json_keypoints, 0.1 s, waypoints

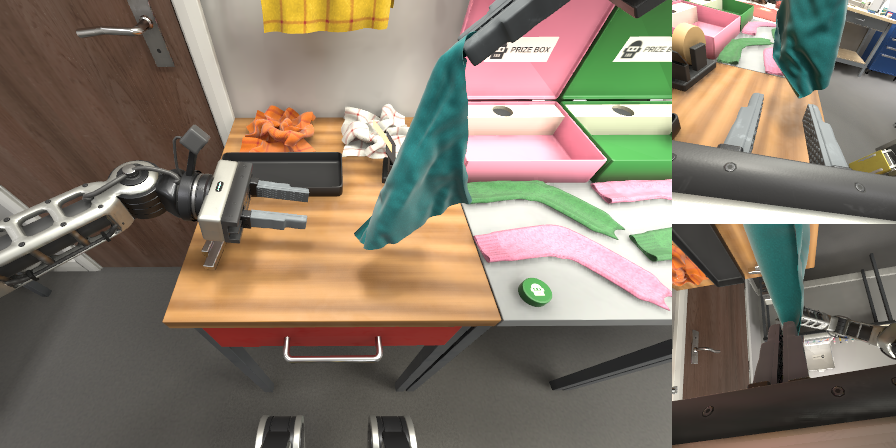R 385 -118 1146, 0 71 -71, -100 -5 -5, 2. L 394 53 927, 0 -98 -17, -100 0 1, 40. Base. Head 0 52. Camera 115 0 1247, 62 0 -79, 0 -100 0
{"right": {"points": [384.6, -202.6, 1231.3, 395.5, -117.2, 1146.9, 373.8, -118.4, 1145.8]}, "left": {"points": [394.1, 170.7, 948.2, 364.3, 52.5, 927.6, 424.5, 52.7, 927.1]}, "base": [0.0, 0.0, 0.000], "head": [0.000, 0.908]}

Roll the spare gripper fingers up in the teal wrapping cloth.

{"right": {"points": [384.7, -203.0, 1231.1, 394.7, -117.7, 1146.7, 374.7, -118.7, 1145.7]}, "left": {"points": [395.4, 172.0, 947.6, 365.6, 53.7, 927.0, 425.8, 54.0, 926.5]}, "base": [0.5, 0.0, 0.000], "head": [0.000, 0.914]}
